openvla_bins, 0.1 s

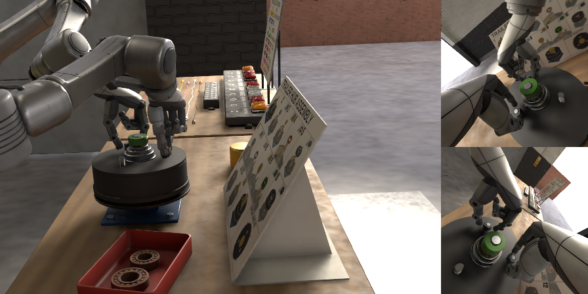R -115 1 1164, 5 95 29, 15 -30 94, 14, tips 15 29 134, 16 72 136, 7 47 77, -11 44 71. L -202 -11 1214, 4 96 29, -97 11 -22, 15, tips 15 -29 134, 17 -72 136, 7 -48 77, -11 -43 71. Base. Camera 487, -4 -95 -30

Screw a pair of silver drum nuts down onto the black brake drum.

128 128 128 127 87 115 30 128 130 128 128 126 128 128 128 128 128 128 128 128 128 129 126 88 115 31 128 126 128 128 130 128 128 128 129 128 128 128 128 128 128
